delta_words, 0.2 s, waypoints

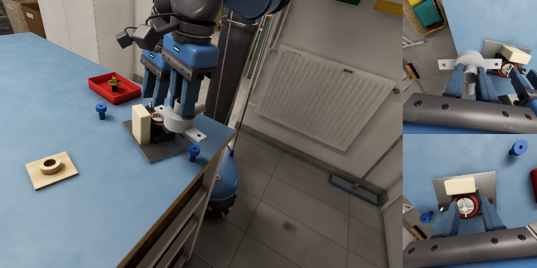R -72 299 508, -12 99 -9, -63 -1 78, 42. L 2 226 376, 0 100 0, -59 0 81, 25. Base. Camera 418, 11 61 79, 98 -17 0

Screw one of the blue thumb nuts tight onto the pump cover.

R left 91 down 11 away 24 tipaway 4 ccw 12 tipright 3 L left 31 down 20 away 73 cw 7 close 10 B500500500
